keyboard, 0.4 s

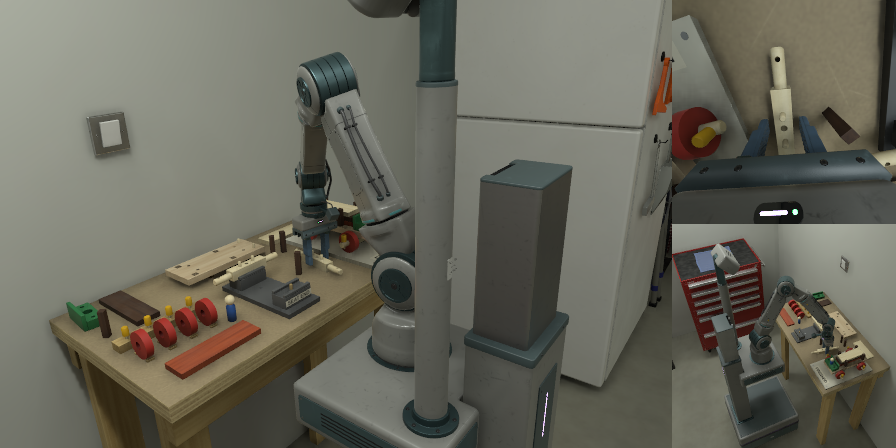R -76 552 1243, 0 100 0, -77 0 -64, 42. Base. Camera 575, -2 35 94, 100 5 0

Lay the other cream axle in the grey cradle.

> r3 x42
